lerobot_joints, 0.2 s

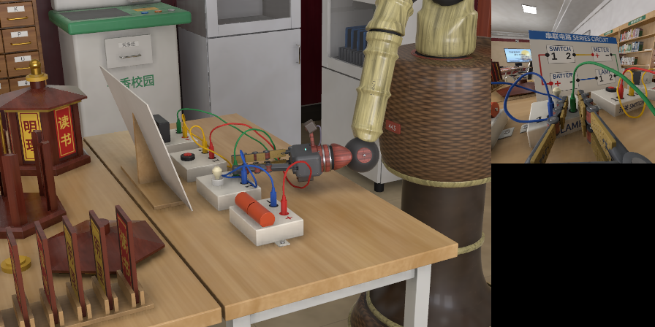R joints -27 35 85 38 -125 74 -18, 725 113 839, 91 -42 -6, -42 -91 1, 21. Torso joints 262. Camera 1400 1476 1407, -42 -84 -35, -89 46 -3
{"j1.pos": -27.1, "j2.pos": 35.3, "j3.pos": 85.2, "j4.pos": 37.5, "j5.pos": -125.2, "j6.pos": 73.6, "j7.pos": -18.1, "grip.pos": 16, "t1.pos": 262.1}

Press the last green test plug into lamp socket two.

{"j1.pos": -27.2, "j2.pos": 34.9, "j3.pos": 85.4, "j4.pos": 37.8, "j5.pos": -125.3, "j6.pos": 73.5, "j7.pos": -17.9, "grip.pos": 17, "t1.pos": 262.3}
